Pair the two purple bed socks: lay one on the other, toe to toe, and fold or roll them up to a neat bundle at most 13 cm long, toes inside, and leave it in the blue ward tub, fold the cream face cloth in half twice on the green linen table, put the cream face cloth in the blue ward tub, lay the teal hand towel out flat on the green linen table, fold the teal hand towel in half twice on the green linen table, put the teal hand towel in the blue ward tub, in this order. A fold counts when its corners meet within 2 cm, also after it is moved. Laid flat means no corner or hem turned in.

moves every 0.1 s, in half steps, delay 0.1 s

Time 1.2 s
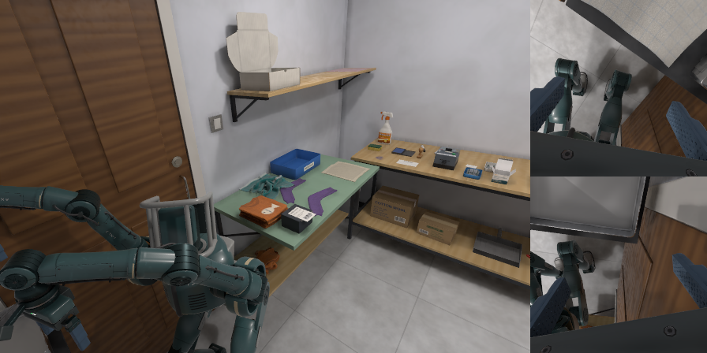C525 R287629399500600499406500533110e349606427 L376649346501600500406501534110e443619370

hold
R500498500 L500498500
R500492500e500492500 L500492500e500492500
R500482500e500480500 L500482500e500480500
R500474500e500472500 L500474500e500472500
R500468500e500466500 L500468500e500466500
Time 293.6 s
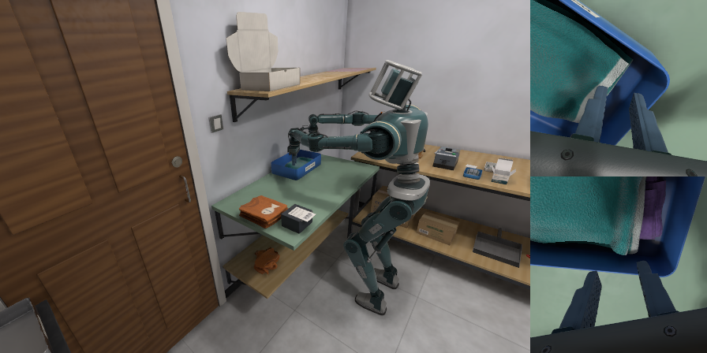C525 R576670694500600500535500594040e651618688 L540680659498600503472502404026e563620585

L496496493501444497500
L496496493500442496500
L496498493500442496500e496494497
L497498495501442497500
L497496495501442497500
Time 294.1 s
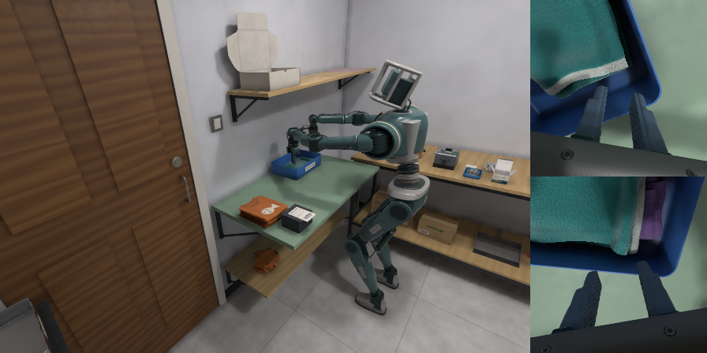C525 R576670694500600501535500594040e651618688 L539679657500600503527503404026e562619584

L498496492498442497500
L498498492498442497500
L497498495498446497500
L499498498499468498500
hold
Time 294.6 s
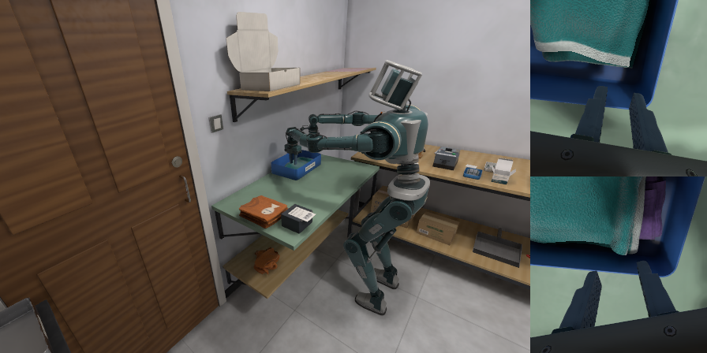C525 R576670694500600500535500594040e651618688 L538678655502600503570500429026e561620583

L500500500
hold
L504500500500496500524
L526498497502480503500
L548496496505464509500
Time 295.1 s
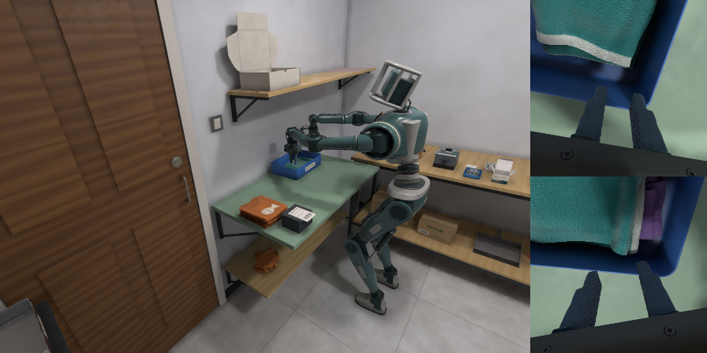C525 R576670694500600500535500594040e651618688 L538678655502600502577500437029e561620582

L559494495506456510500e483500469
L557494496505458509500e489496481
L534496499503474505500
L512500500
hold
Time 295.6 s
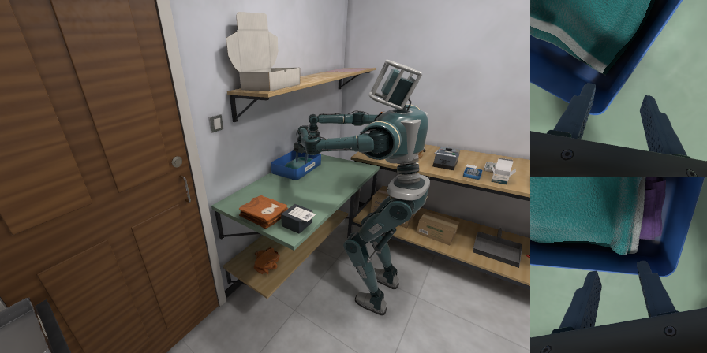C525 R576670694500600500535500594040e651618688 L551676654493600506593508465050e557620576

hold
R537482489500494500540 L508476466500480496540
R574466477500490500540e577494556 L516454429499460494540
R590458473500488500540e586490555 L520442416499454494540
R589458471499488498540e580486545 L520444416497454495540
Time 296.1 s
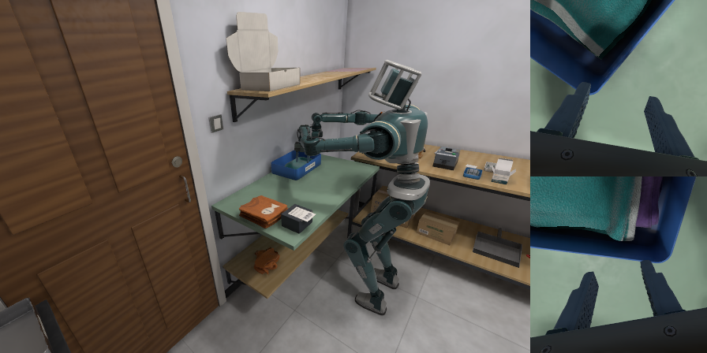C525 R583667692500600501531499595051e659617694 L553672647495600505598506480064e554619569

R587460472497488499540 L518446417497454495537
R590462473497488499540 L520446416496452493500
R588460474499490498532 L520444416496454493500
R582462475499490498500 L518448421495458496500e492476436
R550476484 L512468452496474497500
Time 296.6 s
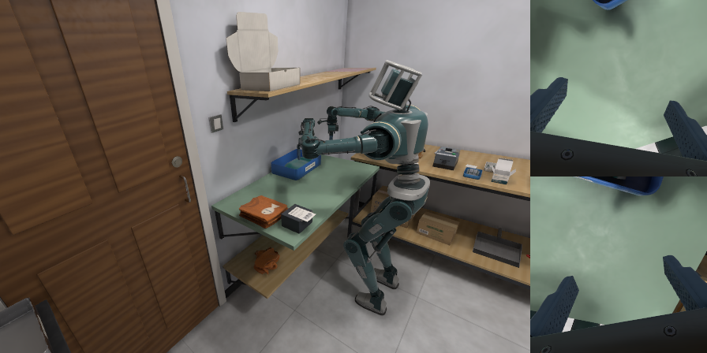C525 R608656685500600500520500598096e679614704 L558656624499600501597501523109e550615550

hold
R503500501499498498500 L499500498499498498500
R500500500
hold
hold
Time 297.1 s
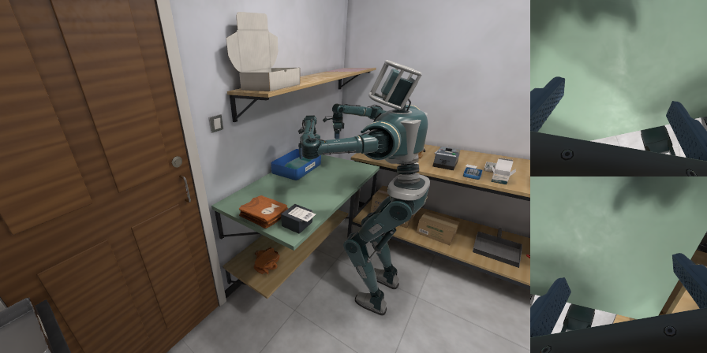C525 R615653683500600500517500599110e684613705 L560652618500600500594500535110e549612545

hold
hold
hold
hold
hold
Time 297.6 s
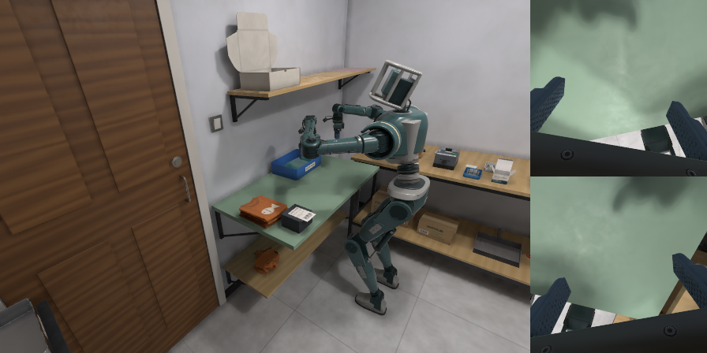C525 R615652683500600500517500599110e684613705 L560652618500600500594500535110e549613545

hold
hold
hold
hold
hold
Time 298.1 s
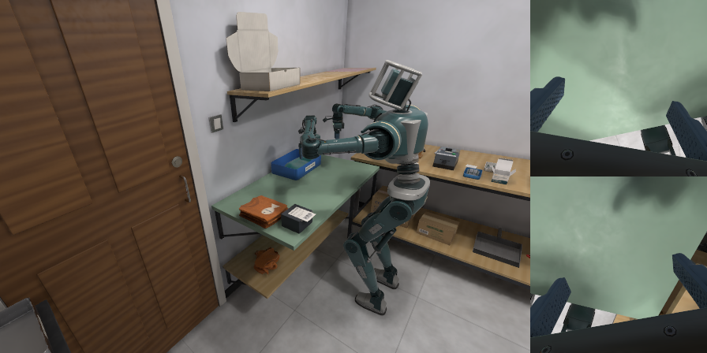C525 R615652683500600500517500599110e684613705 L560652618500600500594500535110e549613545

done
